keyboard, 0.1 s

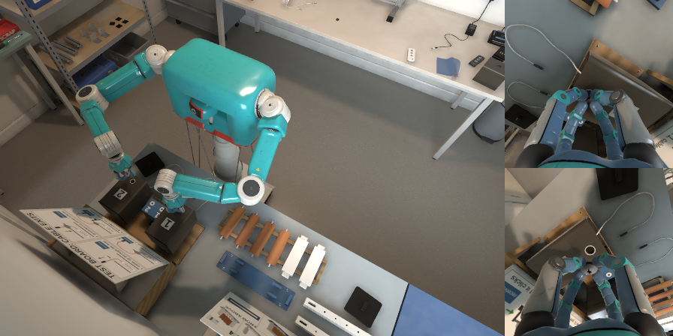R -496 1106 650, 0 100 0, 94 0 -35, 18, tips 0 -15 122, 16 0 122, 0 16 123, -16 0 123. L -279 1149 521, 1 100 0, 68 0 -73, 11, tips 0 12 123, 11 0 123, 0 -12 123, -11 0 123. Base. Camera 1337, 1 85 53, 100 -2 0

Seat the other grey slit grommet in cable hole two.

R> x15 L> f4
